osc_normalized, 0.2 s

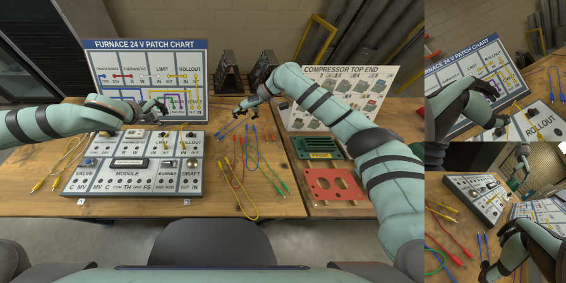R 539 -133 146, 0 0 -100, 4 100 0, 36, tips 13 6 95, 13 73 95, 5 37 63. L 482 172 206, 17 -35 -92, -98 -6 -16, 37, tips 13 -14 104, 20 -64 105, 5 -64 105. Base. Head 0 49. Camera 121 1 569, 58 0 -81, 0 -100 0

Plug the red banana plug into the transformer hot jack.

[-0.008, -0.057, -0.249, 0.000, 0.005, 0.013, 0.09, 0.000, 0.000, 0.000, 0.000, 0.000, 0.000, 0.000, 0.000, 0.000, -0.002, -0.002, 0.001, 0.000, 0.000, 0.000, 0.08, 0.000, 0.000, 0.000, 0.000, 0.000, 0.000, 0.000, 0.000, 0.000, 0.000, 0.000, 0.000, 0.000, 0.000]
